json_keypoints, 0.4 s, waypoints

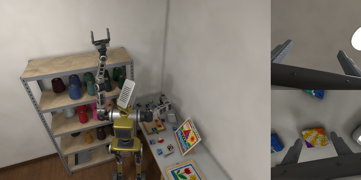R 538 -404 30, 0 -1 -100, -58 -81 0, 69. L 110 142 1155, -8 -5 100, -58 81 -1, 110. Base. Camera -1068 -205 1473, 81 7 -58, 7 -100 -3
{"right": {"points": [537.7, -403.3, 149.6, 563.7, -368.0, 29.5, 512.1, -439.9, 29.8]}, "left": {"points": [120.5, 147.9, 1035.4, 72.6, 195.2, 1154.2, 148.0, 89.3, 1155.6]}, "base": [0.0, 0.0, 0.000]}

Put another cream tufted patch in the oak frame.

{"right": {"points": [537.2, -403.5, 147.3, 558.0, -375.6, 27.2, 516.8, -432.8, 27.4]}, "left": {"points": [120.3, 147.9, 1035.5, 72.4, 195.3, 1154.1, 147.8, 89.4, 1155.6]}}
